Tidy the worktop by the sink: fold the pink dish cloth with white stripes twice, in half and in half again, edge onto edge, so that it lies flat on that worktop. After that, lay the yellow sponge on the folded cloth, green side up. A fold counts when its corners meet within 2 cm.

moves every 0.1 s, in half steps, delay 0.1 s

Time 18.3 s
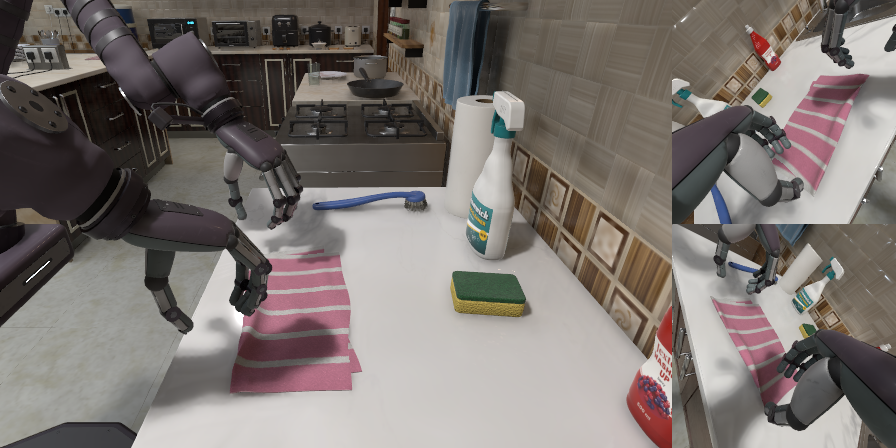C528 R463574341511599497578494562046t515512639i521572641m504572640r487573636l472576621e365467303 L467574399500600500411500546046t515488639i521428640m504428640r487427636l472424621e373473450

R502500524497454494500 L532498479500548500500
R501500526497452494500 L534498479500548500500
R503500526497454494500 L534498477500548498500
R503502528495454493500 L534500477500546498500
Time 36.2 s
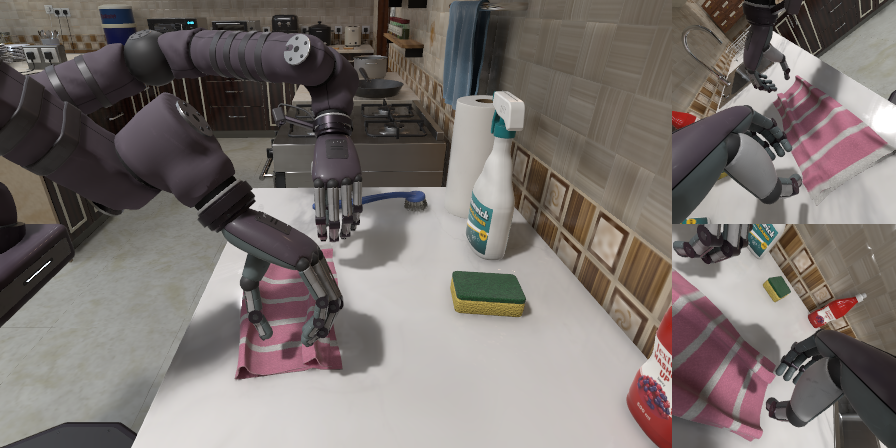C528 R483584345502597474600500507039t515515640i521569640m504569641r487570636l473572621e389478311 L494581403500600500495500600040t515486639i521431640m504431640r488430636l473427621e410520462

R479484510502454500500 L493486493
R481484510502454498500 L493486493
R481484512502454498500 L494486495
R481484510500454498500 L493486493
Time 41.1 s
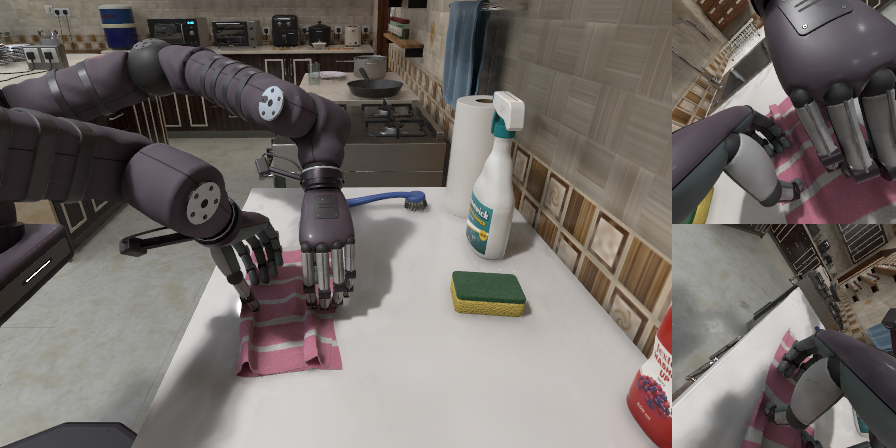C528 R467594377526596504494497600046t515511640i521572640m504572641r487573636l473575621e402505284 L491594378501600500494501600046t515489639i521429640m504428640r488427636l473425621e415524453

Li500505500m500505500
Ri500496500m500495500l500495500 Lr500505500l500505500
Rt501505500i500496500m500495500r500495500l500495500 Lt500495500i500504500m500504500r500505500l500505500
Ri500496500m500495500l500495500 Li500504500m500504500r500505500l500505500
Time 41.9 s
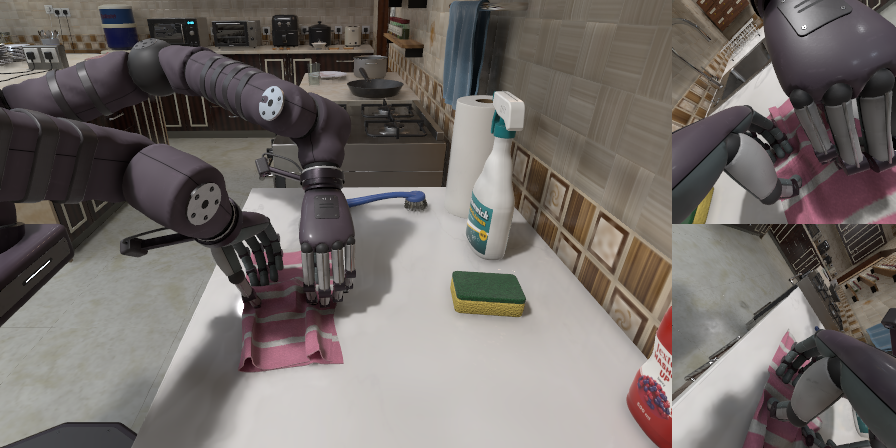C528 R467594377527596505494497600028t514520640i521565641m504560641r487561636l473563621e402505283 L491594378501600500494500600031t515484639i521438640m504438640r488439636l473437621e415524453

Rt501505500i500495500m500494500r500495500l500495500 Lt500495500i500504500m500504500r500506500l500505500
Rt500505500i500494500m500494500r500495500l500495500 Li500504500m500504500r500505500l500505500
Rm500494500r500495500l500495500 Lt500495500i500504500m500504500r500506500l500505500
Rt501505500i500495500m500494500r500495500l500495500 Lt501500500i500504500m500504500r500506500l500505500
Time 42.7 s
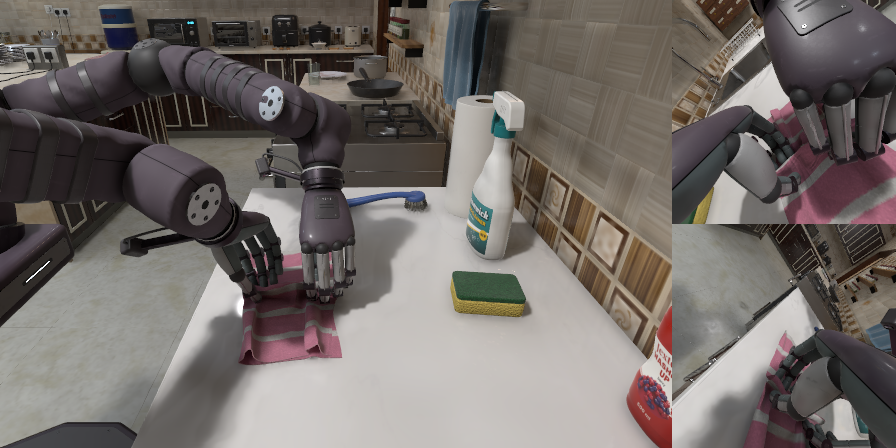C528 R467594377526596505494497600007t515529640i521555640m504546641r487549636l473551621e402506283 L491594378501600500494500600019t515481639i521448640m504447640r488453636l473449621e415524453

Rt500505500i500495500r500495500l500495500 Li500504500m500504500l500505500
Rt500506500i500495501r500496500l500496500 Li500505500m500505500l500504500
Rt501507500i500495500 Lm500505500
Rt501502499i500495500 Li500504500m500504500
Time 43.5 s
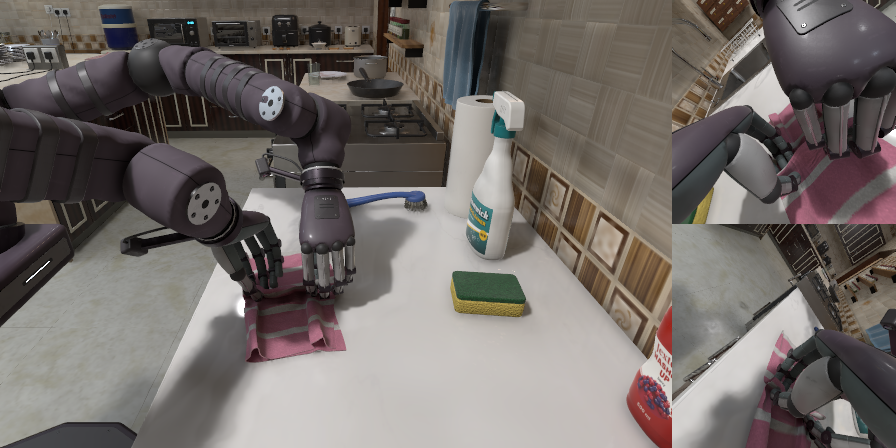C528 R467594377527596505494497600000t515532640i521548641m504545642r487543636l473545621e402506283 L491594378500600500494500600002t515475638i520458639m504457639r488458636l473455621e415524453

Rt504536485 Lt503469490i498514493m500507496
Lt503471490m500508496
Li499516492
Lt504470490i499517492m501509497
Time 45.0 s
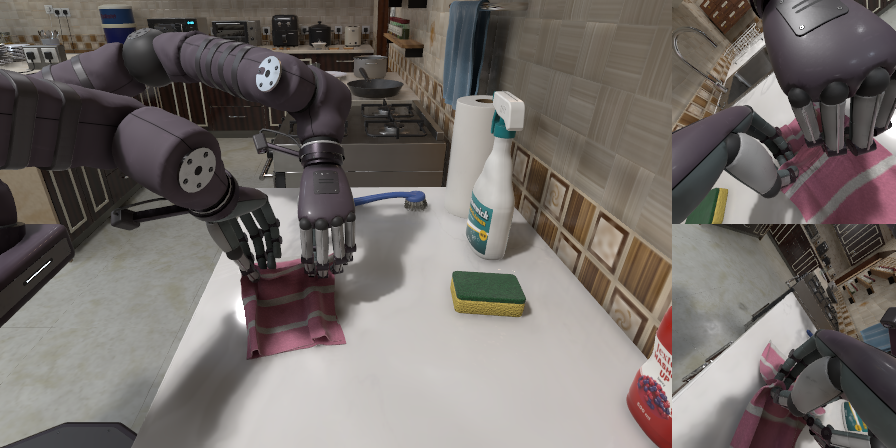C528 R468583376526596505494497600000t515533640i521548640m504545642r487543636l473545621e398502282 L491583377500600499494501600000t516471639i521457641m505459640r488458636l473455621e414519452

R515424433 L514422439472500499500
R518424419 L517424427466500499500
R519426413 L518428421464500498500
R519430413500500502500 L518432421464500496500
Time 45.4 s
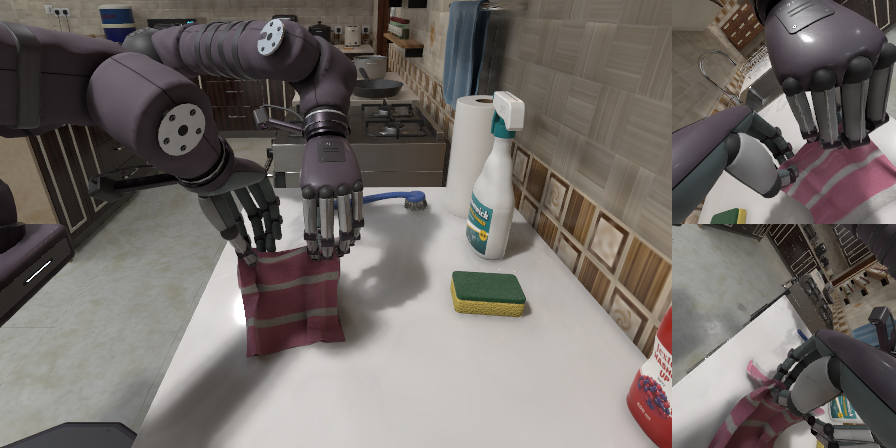C528 R470571366527596505494497600000t516534640i521549641m503544642r487543636l473545621e393500276 L493571367501599486494514599000t516471639i521457641m505459640r488458636l473455621e415519449

R516436419e477508470 L517438427466500497500t503468488
R513448433 L514450441472500497500
R509462451 L508462455480500498500
R505476472 L505478474488500499500
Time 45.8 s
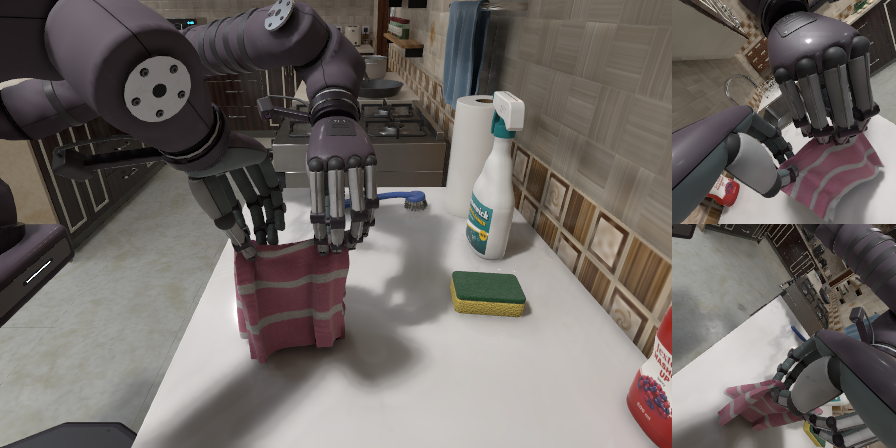C528 R473559352526596505494497600000t516534640i521549641m503544642r487543636l473545621e388501270 L496559353502594466495534594000t516471639i521457641m505458640r488458636l473455621e418523443

hold
hold
R498498500
hold
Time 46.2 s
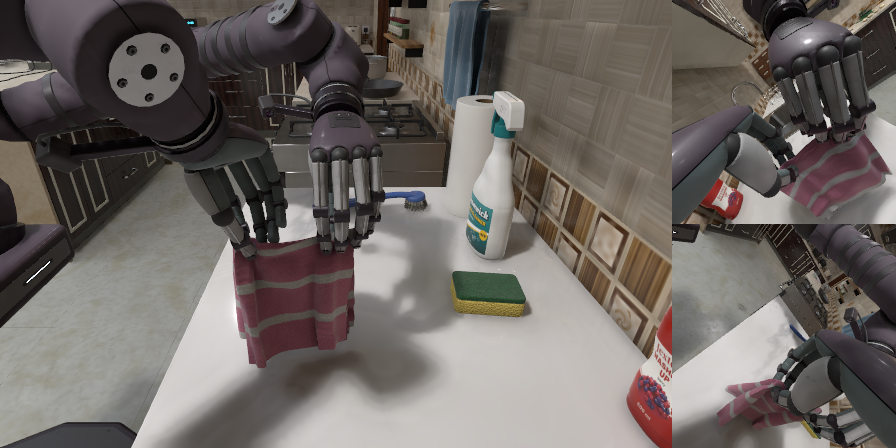C528 R474557349526597505494497600000t516534640i521549641m503544642r487543636l473545621e388501270 L497557350503593463495537593000t516471639i521457641m505458640r488458636l473455621e419523443

L498498502
hold
hold
hold
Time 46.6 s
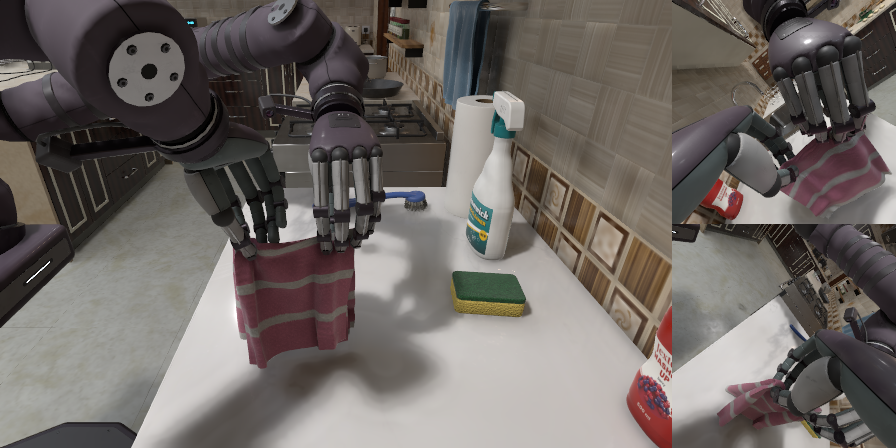C528 R474558349526597505494497600000t516534640i521549641m503544642r487543636l473545621e388501270 L497557350502593463495538593000t516471639i521457641m505458640r488458636l473455621e419523443

L498498504
hold
hold
hold
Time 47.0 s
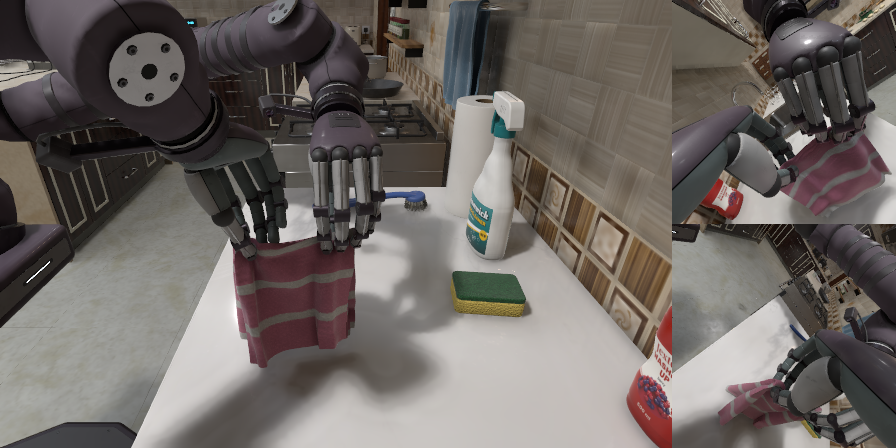C528 R474558349526597505494497600000t516534640i521549641m503544642r487543636l473545621e388501270 L497557351503593463495538593000t516471639i521457641m505458640r488458636l473455621e419523443

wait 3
R496508522 L496508522
R494518546 L496520544502500500500
R493530570 L495530568506500501500
R492534582t501519494i499491496 L494536580508500501500
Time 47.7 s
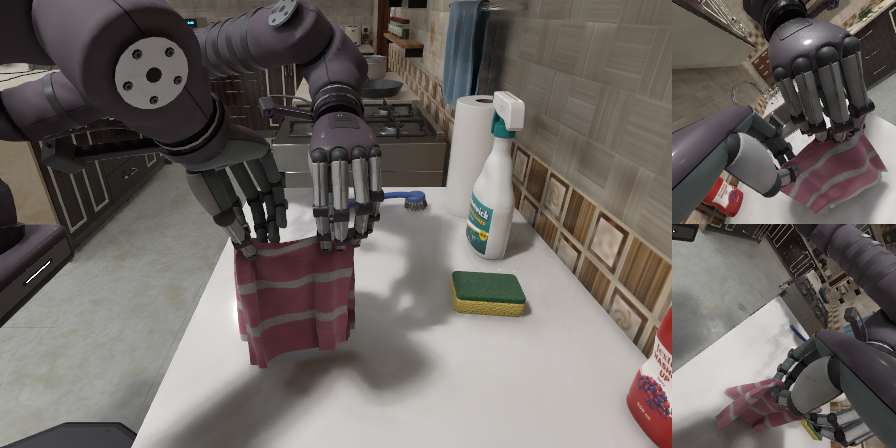C528 R474559352526597505494497600000t516534640i521549641m503544642r487543636l473545621e389501271 L497559353503593463495537593000t516471639i521457641m505458640r488458636l473455621e418523445

R491536588t502522492i499489495m502492495 L494536586508500501500e485514551
R491534590t502525491i499488494m502491495 L491534590508500501500e485514553
R491532592t502528489i498486493m501490494 L491530592508500501500
R491530594t502531487i497485492m501489493e540506548 L493528592508500501500
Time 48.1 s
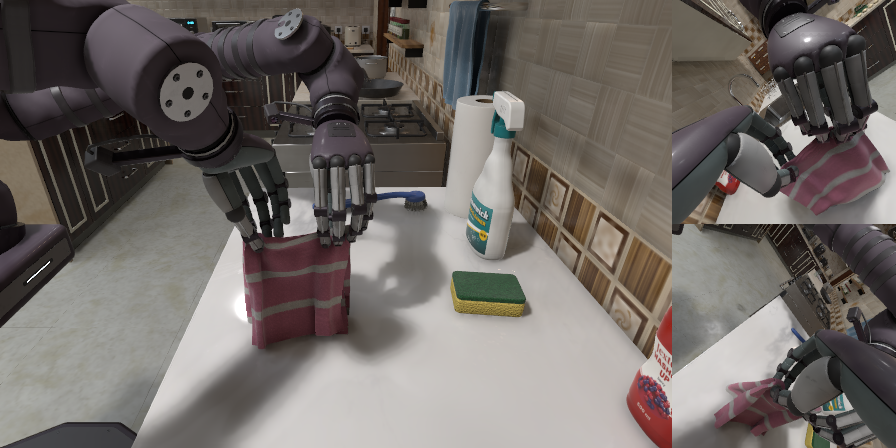C528 R473565365525597504494497600000t516534640i522548641m504545642r487543636l473545621e394500277 L496565367502594467494533594000t516471639i521457641m505458640r488458636l473455621e416525453

R491530594t503533485i497483491m501488493 L493528590508500501500
R491532592 L493530590510500501500
R491536590 L493536588512500499500
R491540588 L492540584512500499500
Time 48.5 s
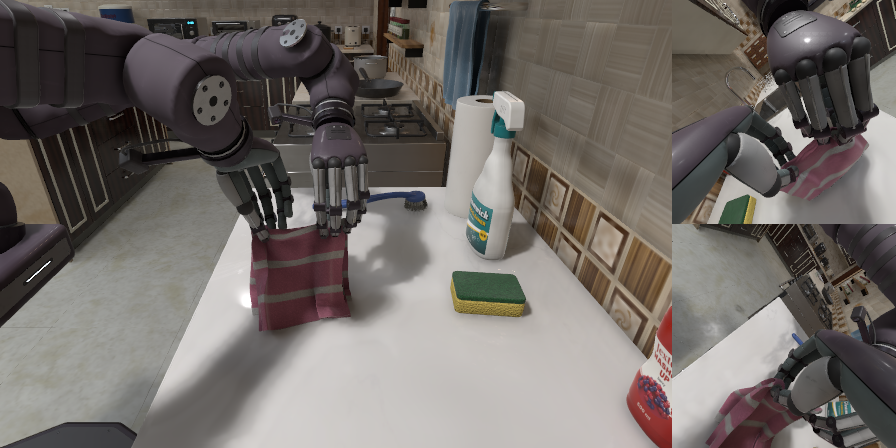C528 R472570380525597504494497600000t516535640i520549640m505545642r487543636l473545621e400501286 L495570382502596471494529596000t516471639i521457641m505458640r488458636l473455621e412526461

R492546584 L492546582514500501500
R490550581 L494550578514500501500
R492552582 L494552578514500501500
R492554582 L494554578514502501500
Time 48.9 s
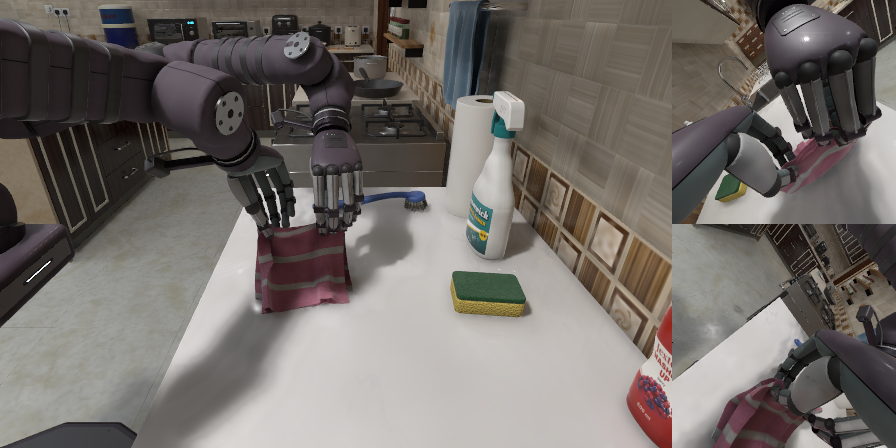C528 R471577394525597504494497600000t516535640i520549641m505545642r487543636l473545621e406502296 L494577396502598478494522597000t516471639i521457641m505458640r488458636l473455621e409526467

R492554580e532522565 L495552576514500501500e492520521
R491552575e530522565 L495550574514500499500
R492544565e525520557 L494544564512500499500
R493534554t503532486e517516548 L495534550510500501500i497518490
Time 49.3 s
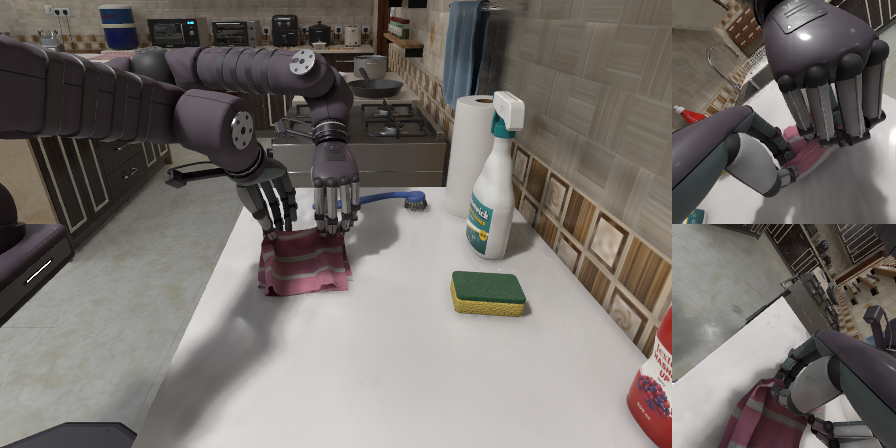C528 R471586408525597504494497600000t516535640i520549641m505545642r487543636l473545621e411505306 L494587409501599485494515599000t516471639i521457641m505458640r488458636l473455621e407528471

R495522534t502523490i499489494m500494495r500504500l499504500 L495520530t502476492i498511494m499503497r500496500l500496500
Rt500505497i500500498m499505498r500509500l500506499 L499508514504500500500t500491498i500496498m499492499r499488500l500494499
Rt500492500i501508500m500512499r500511500l500511500 Lt500503500i501486500m499484500r500490499l500489500
Rt499489500i500509500m500513499r501509500l500514500 Lt499506500i500486499m500486500r500487500l500487500
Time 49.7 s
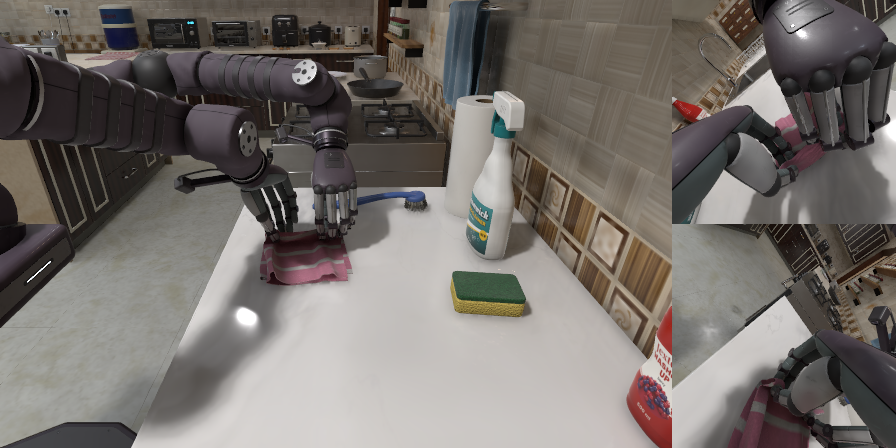C528 R470591415526597504494497600000t516535639i521550640m504547641r487546636l472548620e413506313 L493591416501599489494511599000t516469639i521455641m504456640r487454636l473452620e406530473

Rt500487501i500509501m500511500r500509500 Lt499509501i500488500m500489501l500489501
Rt500495501i500504501m500504500l500506500 Lt500504500i500496500m500496500l500494500
Ri500500501 Lt500501500m500499500
R496498500t500496500i500505500m500504500r500507500l500506500 L498498500t500505500i500496500m500495500r500494500l500494500
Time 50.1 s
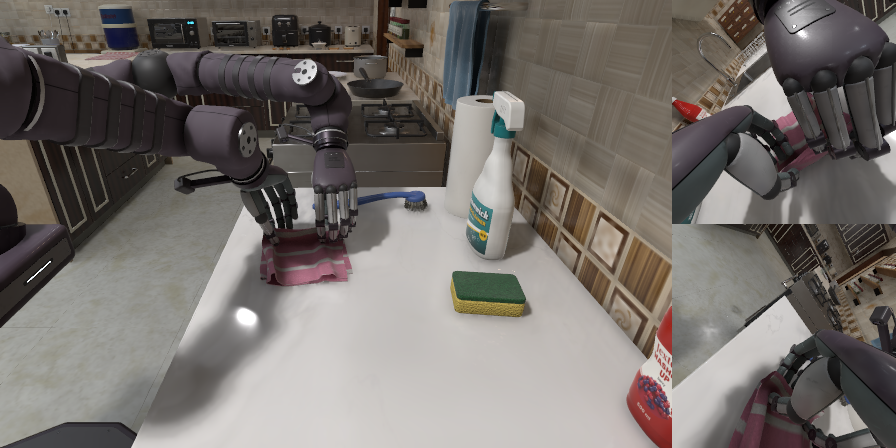C528 R470591415526597504494497600021t515524640i521560641m504560640r487558636l472561621e413506313 L493591416501599490494510599020t515475639i521440640m504440640r487441636l473439621e406530472

R495494514 L499494512504500500500i500495500l500494500
R491492527 L501492526510500501500
R488494537 L503494534512500499500
R488502537 L503502534514500499500
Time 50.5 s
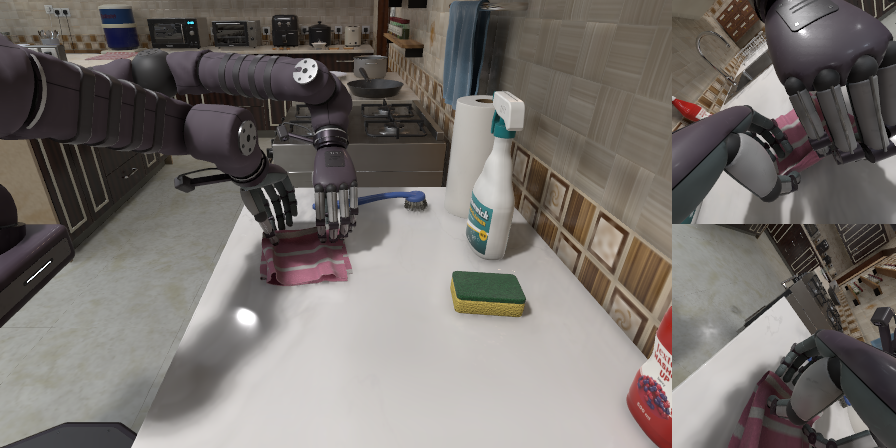C528 R469591418526597504494497600029t515520640i521565641m504564640r487565636l472567621e413506316 L494591419500600493494507600029t515480639i521436640m504436640r487435636l473433621e406529472

R489510531 L501510528512500501500
R492514523 L500514524510500501500
R492512515 L501512514
hold
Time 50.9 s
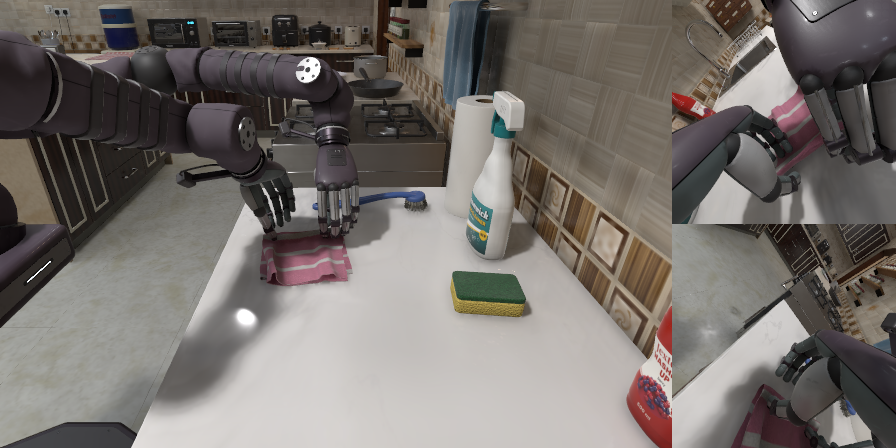C528 R468592422526597504494497600030t515520640i521565641m504564640r487565636l472567621e414506319 L494592424500600498494502600030t515480639i521435640m504436640r487435636l473432621e407528472

hold
hold
R498498498
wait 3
R498498496 L496498496
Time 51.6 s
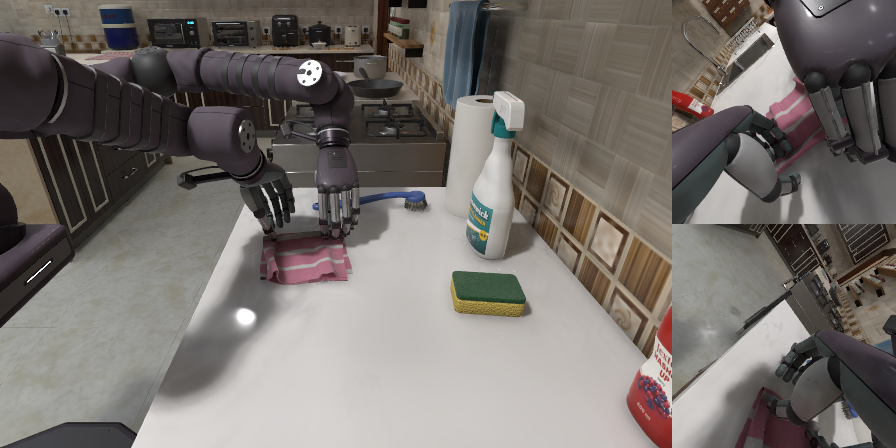C528 R468593423526597504494497600030t515520640i521565641m504564640r487565636l472567621e414506320 L494593425500600500494500600030t515480639i521435640m504436640r487435636l473432621e407528472

hold
hold
hold
R498476498 L498476498
R496456498 L498456498
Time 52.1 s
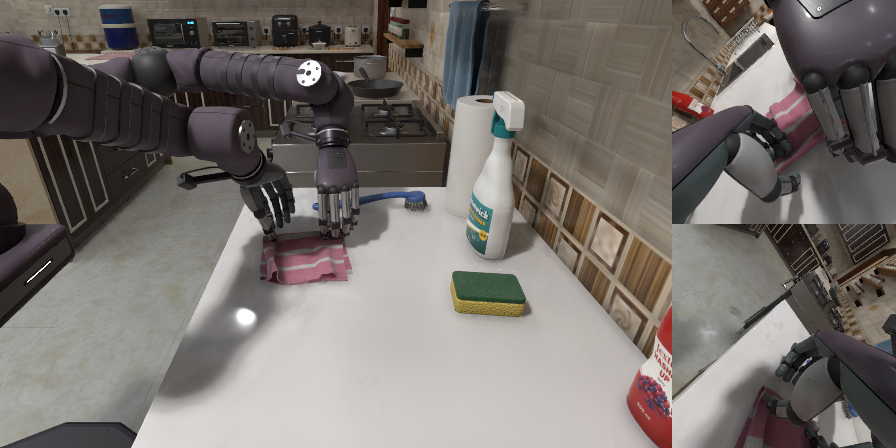C528 R468593423526597504494497600030t515520640i521565641m504564640r487565636l472567621e414506320 L494593425500600500494500600030t515480639i521435640m504436640r487435636l473432621e407528472

R497436486 L501436486
R497432474 L501430474
R497440466 L502438464
R497452466 L501450466
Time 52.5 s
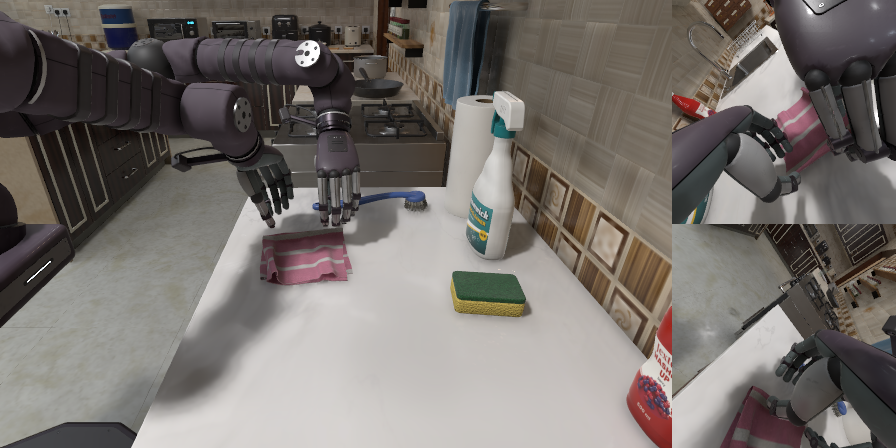C528 R468584421526597504494497600030t515520640i521565641m504564640r487565636l472567621e412503318 L495584423500600500494500600030t515480639i521435640m504436640r487435636l473432621e407524470

R498470476 L500470476
R499484486
hold
hold
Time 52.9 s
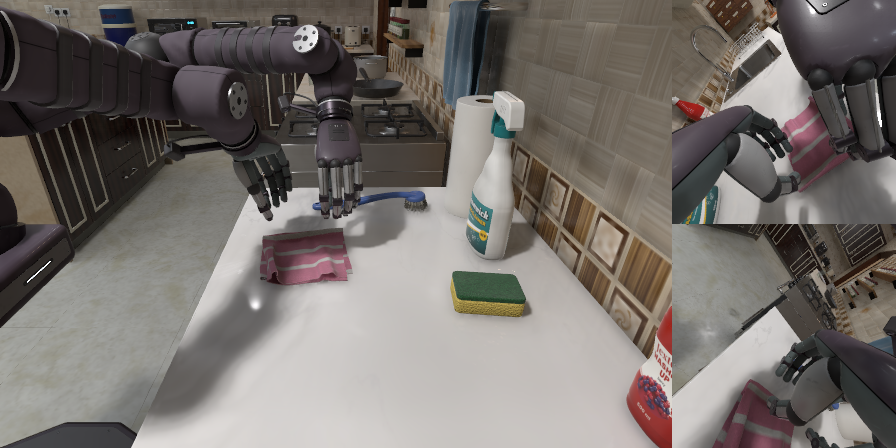C528 R468579417526597504494497600030t515520640i521565641m504564640r487565636l472567621e410501313 L495579419500600500494500600030t515480639i521435640m504436640r487435636l473432621e407522467

hold
R498498478 L502498480
R500498456498500500500e497504466 L508498463
R503498426 L516500437
R505498408496500500500 L522500422e533516451
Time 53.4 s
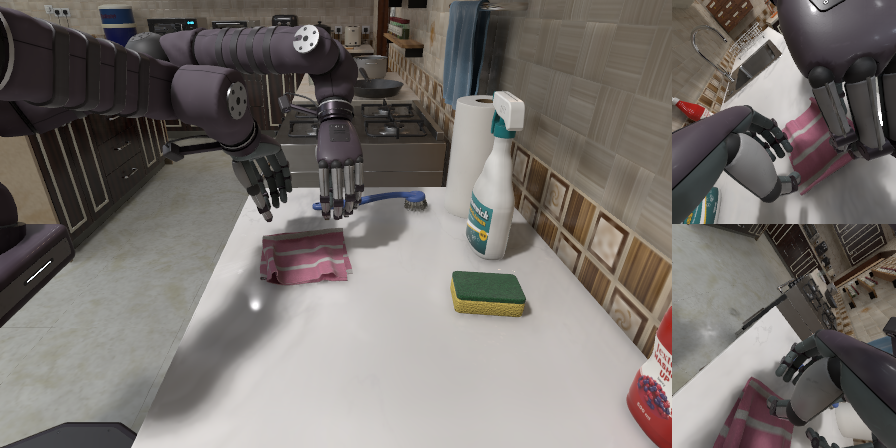C528 R468579414526597504494498600030t515520640i521565641m504564640r487565636l472567621e409501309 L496579416500600500494500600030t515480639i521435640m504436640r487435636l473432621e409522464

R506498400 L522500418
R505498404496500500500 L522500420
R504498420 L516500435
R502498440 L513500451
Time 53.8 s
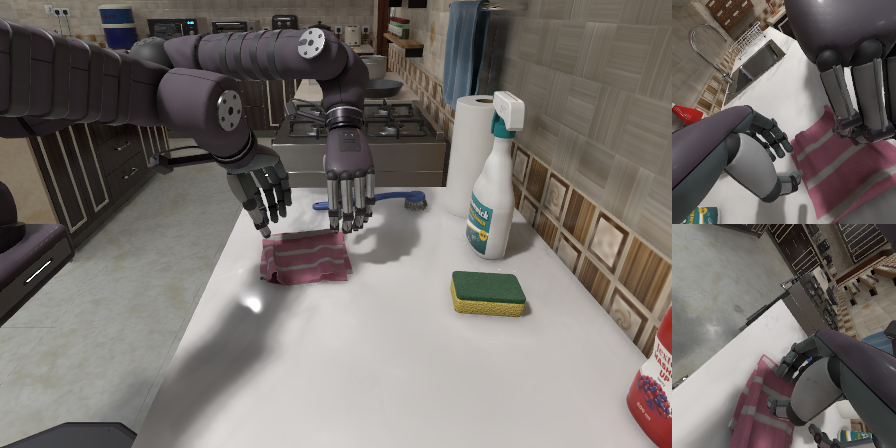C528 R469579398526596502494499600030t515520640i521565641m504564640r487565636l472567621e406500298 L500580403500600500494500600030t515480639i521435640m504436640r487435636l473432621e414524456

R499500466 L507500471
hold
hold
R498498498
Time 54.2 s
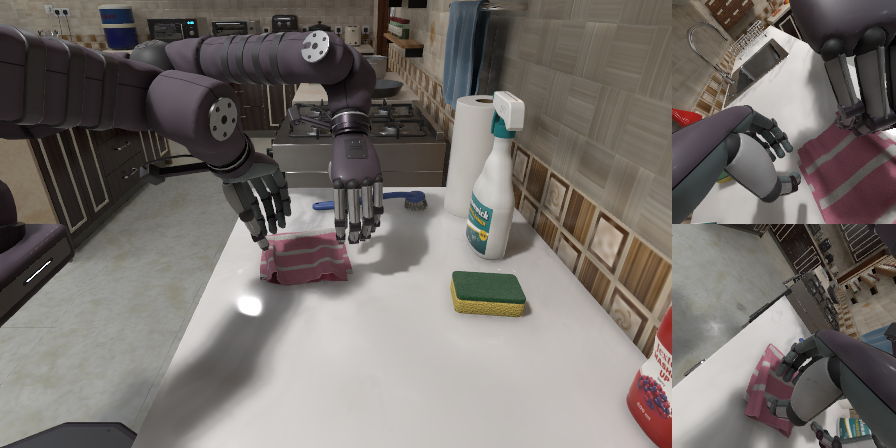C528 R470579392526597502494500600030t515520640i521565641m504564640r487565636l472567621e404500295 L502580398500600500494500600030t515480639i521435640m504436640r487435636l473432621e416524453

hold
hold
R497502508t500489500i500511500m500511500r500511500l500511500 L495502506500492496500t500512500i500489500m500488500r500488500l500489500
R496506516502502500500t500477500i500523500m500516500r501518501l501519500 L495504514501484494500t501521500i500477500m500483500r500479500l500476500
R494510523504506500500t501476500i500526500m500523500r500524501l501521501 L494508520503480492500t501526500i500474500m500476500r501480501l500478501
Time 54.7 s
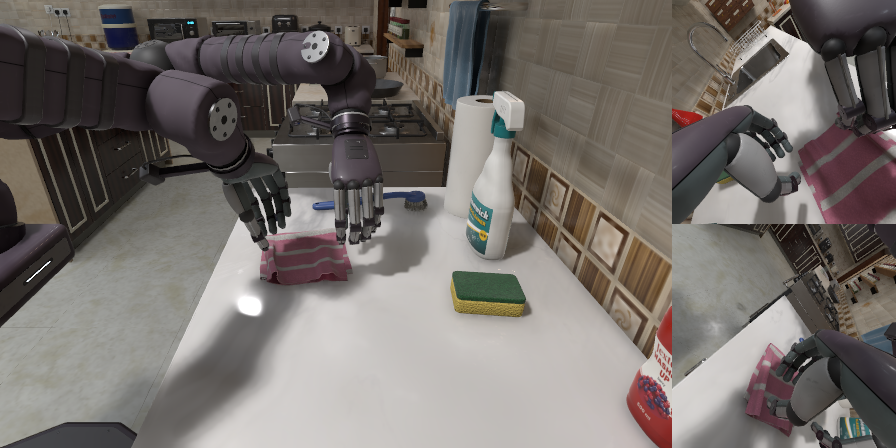C528 R470579392526597502494500600040t515515640i521570641m504570641r487571636l472573621e405500296 L502580398501600500492500600041t515486639i521430640m504430640r487429636l473427621e414523455

R493510525t500480500i500518500m500519500r500519500l500516500 L494508520503478490500t500519500m500481500r500485500l500483499
R493510525504506498500m500514500 L494510520503478490500r500490499l500492499
R496510524506506499500r500505499l500507499 L494510520503478490500
R493510525506508501500 L494510520503478490500
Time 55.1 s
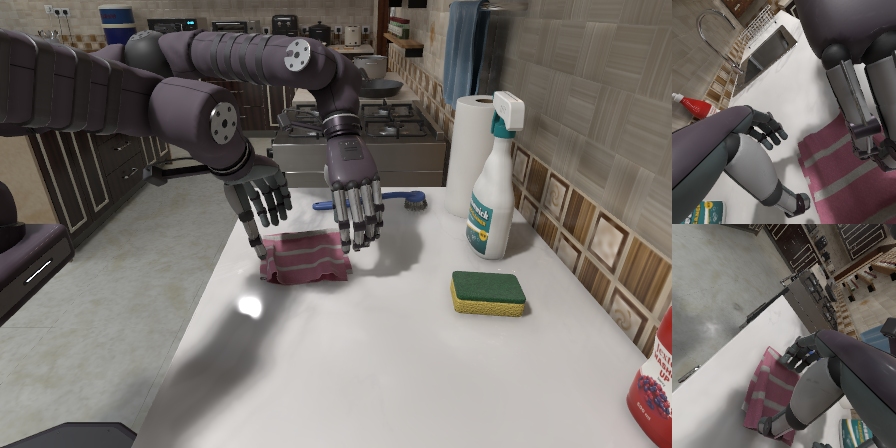C528 R469581396526597503497498600086t515491640i521593641m504591641r487593636l473592621e405499298 L501582401505600502481499598085t515508640i521408640m504408641r488410637l472406621e411520460

R494512523506508501500l500503500 L494510520503478490500
R493512525504506500500 L494508518503476490500
R494512523504506498500 L494508518503478490500
L495504512e485486513
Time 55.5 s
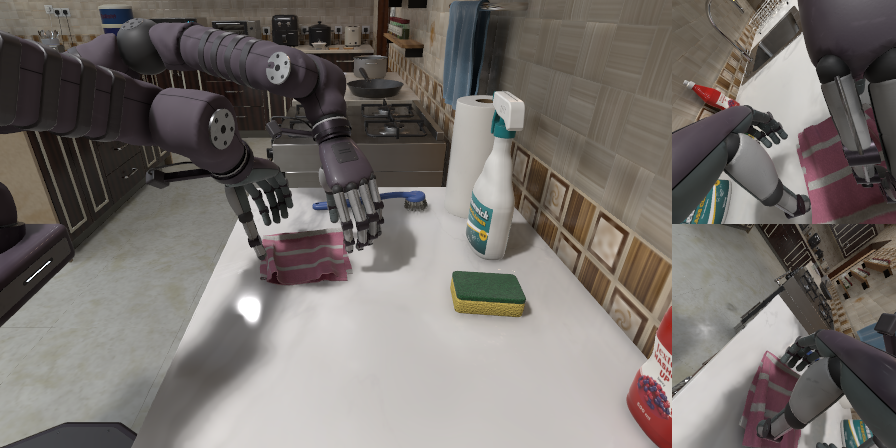C528 R469583400526597505501495600089t515490640i521593641m504594641r487594636l473597621e405498301 L501584405510599504468499595087t515509640i521408640m504407640r488407636l472404620e406515465

R497502508 L495502506500492496500
hold
hold
hold
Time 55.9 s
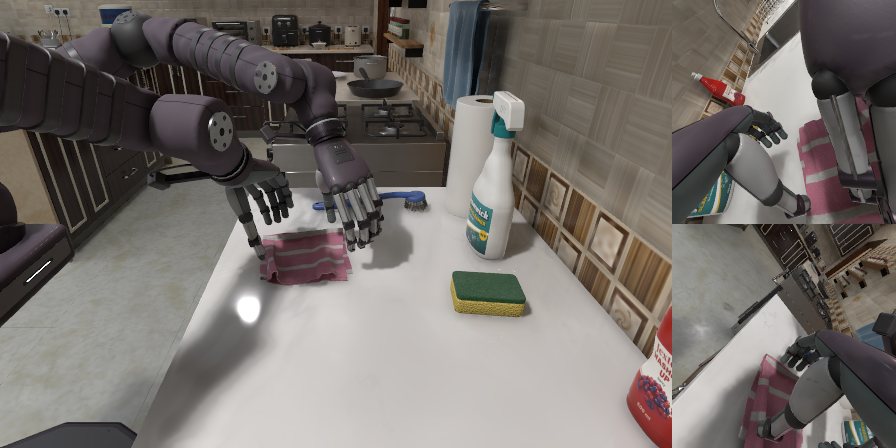C528 R468584403526596505503494600089t515490640i521593641m504594641r487594636l473597621e405497304 L501584407513599506462499592087t515509640i521408640m504407640r488407636l472404620e404513467

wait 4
R494512499500502500500 L498512498502500500500
R492526501 L498526498
R490534501498504500500 L498536498
R492534501e507504515 L500534498502498500500
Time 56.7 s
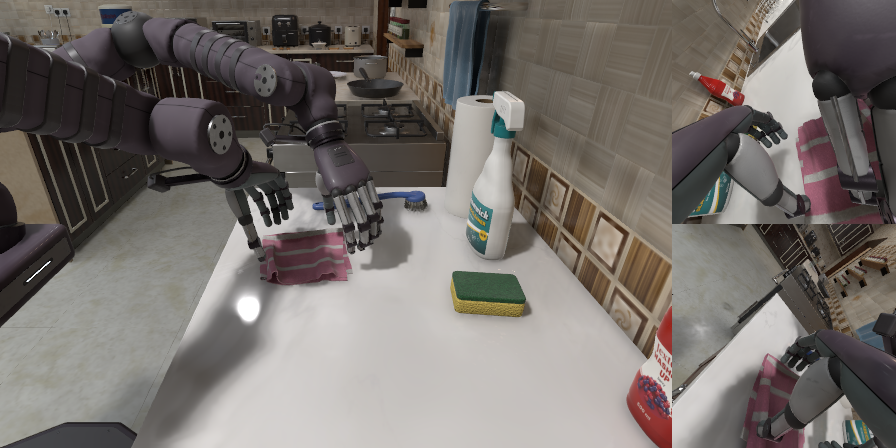C528 R468586403526596505503494600089t515490640i521593641m504594641r487594636l473597621e405497305 L501586406512599506462499592087t515509640i521408640m504407640r488407636l472404620e404513466

R496528500498502500500e509508511 L498528500
R500526498e511512507 L498524500
R502522498 L498520498500500500500
R502520498 L496520500
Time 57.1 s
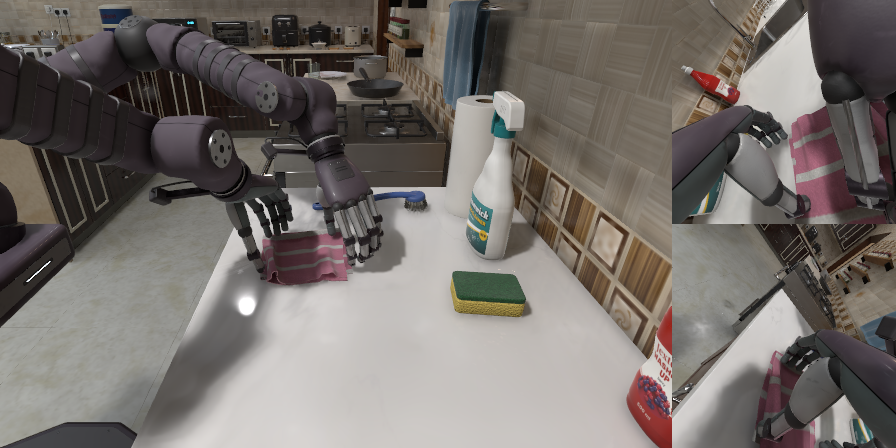C528 R468591403526596504505495600089t515490640i521593641m504594641r487594636l473597621e406497307 L501592406512599507461498592087t515509640i521408640m504407640r488407636l472404620e405515466

R502514500 L496514500
R500506500t500494500i500507500m500507500r500507500l500507500 Lt500506500i500494500m500494500r500494500l500494500
Rt500493500i500508500l500506500 L496504502t500509500i500490500m500492500r500491500l500492500
R500502502t501493500r500506500 Lt501510499i500489500
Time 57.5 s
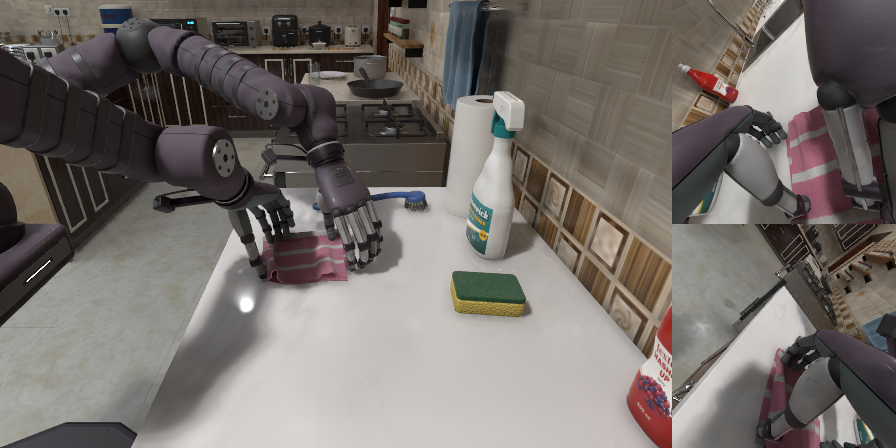C528 R468594403526596504505495600091t515488640i521594641m504595641r487596636l472599621e407498308 L501594406512599507461498592089t514510640i521407640m504406641r488406636l472402620e406516466

R500500504t501495499l500502500 L496504504i500490500
R500500504 L495502506t501504499i500493500
R498500504t502498499l500501500 L493502507t500502500
R498500504t501500500r500497500l500496500 L493502505t500498501
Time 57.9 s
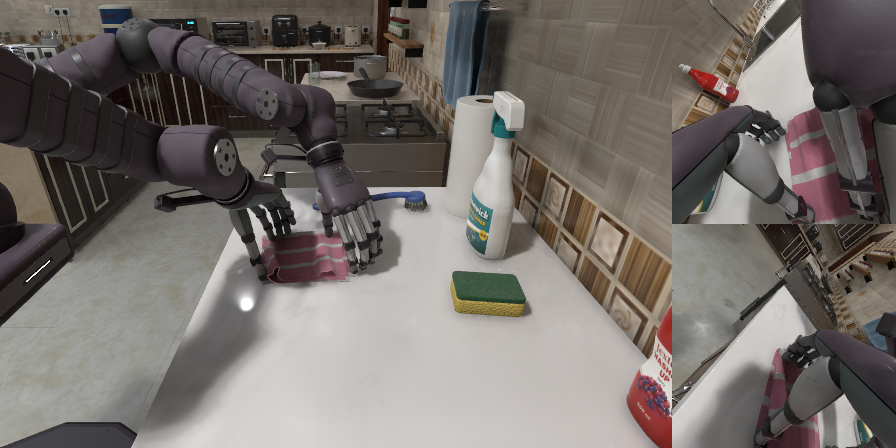C528 R468594404526596503505495600105t514481639i521601641m504601641r487601636l472605621e407498309 L501594407512599506461499592107t515520639i521396640m504399640r487398636l472396620e405516467

R498500504t501506502i500498500m500498500r500494500l500494500 L496502504r500504500l500503500
R498498504t501511503i500495500m500497500l500494500 L496502502t500492503i500505501m500502500r500505500l500504500
Rt501510503i500496500 Lt500487503i500509501m500504500
R498498502t501506502i500498500 L496498500t500482504i500512502m500505500
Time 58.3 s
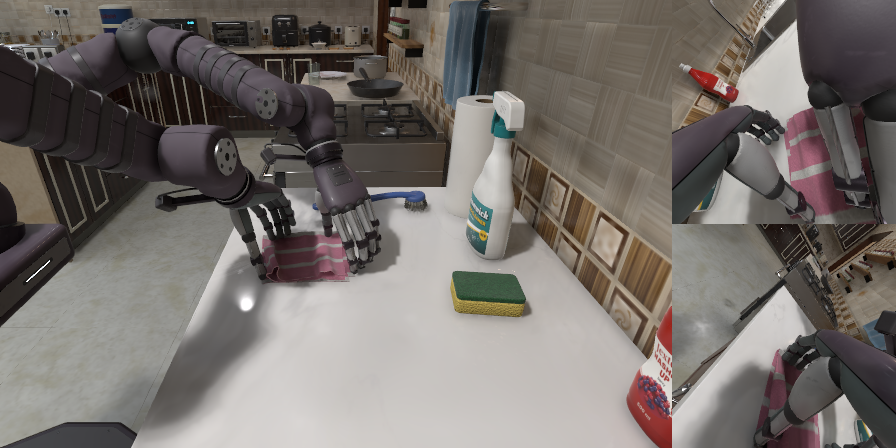C528 R468594404526596503505495600101t514483640i521599641m504599641r487596636l472599621e407498309 L500594408512599506461499592107t515518640i520393640m504399640r488401636l472399621e405516468

R494484499t501502500m500499500r500498500l500499500 L496486500t500486503
R492468499t501504500i500499500m500498500 L498470500t501486502i500508501m500503500r500501500l500501500
R491454493500498500500t501515502i500493500m500495500 L501456494500504502500t501479501i500511500m500506500r500502500l500502500
R491448485t501527502i500486500m500492500r500499500l500499500 L501446490498510504500t501476498i500513499m500508499r500503500l500503500
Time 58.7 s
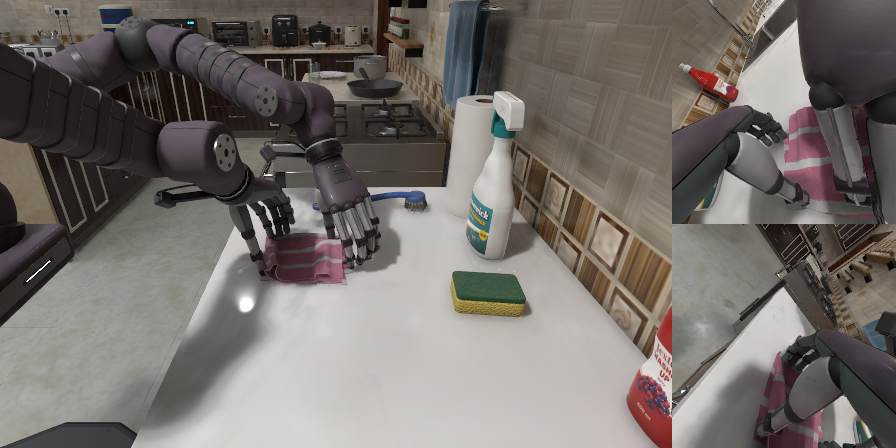C528 R468591405526596503505495600091t515490641i521596641m504597641r487594636l473597621e406497308 L500592408512599507461498592079t515499644i520406642m504405640r488403636l472401620e404514467

R493450473496494500500t501531500i500483499m500490499r500497500l500497500 L506448482495520510500t501479497i500513499m500509499r500505500l500505500
R496456461494490499500t500495497i500494500m500492500r500489500l500491500 L510454479492528515500t501485495i500511498m500510499r500508500l500508500
R500460456492488501500t499488496i500496500m500490500r500488500l500489500 L512458477492530519500t499522498i501503500m500505501r500510500l500510500
R502466458494488501500t499486497m500495500r500495500l500490499 L510466477492530517500t499520499i501500500m500504501r500511500l500511500
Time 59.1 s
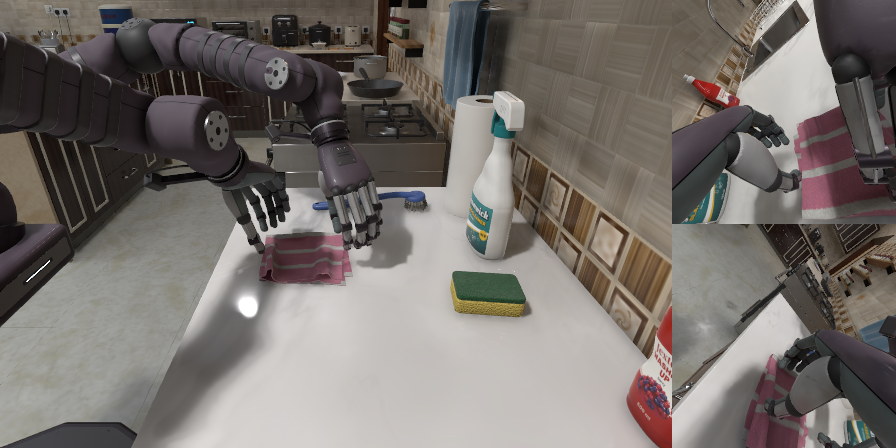C528 R467584400527596502501498600059t516510642i521581641m504586640r487587636l473590621e404497301 L501584406507600503472499596040t516474640i520422640m504416639r488410636l473408621e409519463

R499476472t500497499m500495500r500496500l500496500 L504476482495520514500t499516500i501500500m500500501r500508500
R497488486498496500500t500502500l500498500 Lt500506499i500499500m500501500r500501500l500502500
Rt500506500i500496499m500498500r500497500 Lt500498500i500502500m500502500r500501500l500501500
Rt500501500i501500500 Lt500501499i500499500r500501500
